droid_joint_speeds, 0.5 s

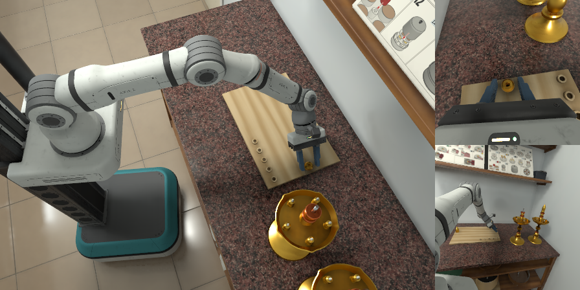R joints -4 73 61 -55 54 -61, 774 -98 36, 14 -65 -74, -98 -22 0, 44. Torso joints 605. Base. Camera 456 -515 1060, 2 45 -89, 100 -8 -2

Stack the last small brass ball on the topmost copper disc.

[0.00, 0.02, -0.01, 0.00, 0.00, 0.01, 0.84, 0.000, 0.000, 0.000, 0.000]
